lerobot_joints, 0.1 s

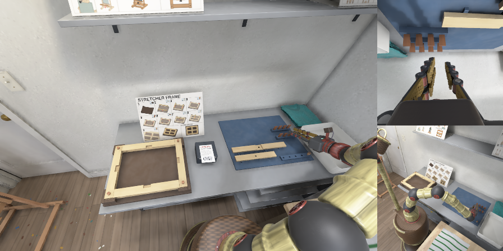R joints 58 24 35 78 82 59 50, 599 -455 932, 85 24 -46, -26 96 1, 23. Torso joints 125. Base. Camera 54 185 1615, 66 0 -75, -1 -100 0
{"j1.pos": 57.6, "j2.pos": 24.0, "j3.pos": 35.0, "j4.pos": 78.4, "j5.pos": 81.8, "j6.pos": 59.1, "j7.pos": 49.7, "grip.pos": 18, "t1.pos": 124.8, "forward.pos": 0.0, "left.pos": 0.0, "turn_left.pos": 0.0}

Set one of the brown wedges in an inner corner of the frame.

{"j1.pos": 58.7, "j2.pos": 30.9, "j3.pos": 35.0, "j4.pos": 72.0, "j5.pos": 87.9, "j6.pos": 58.5, "j7.pos": 47.0, "grip.pos": 18, "t1.pos": 124.8, "forward.pos": 0.2, "left.pos": 0.0, "turn_left.pos": 0.0}
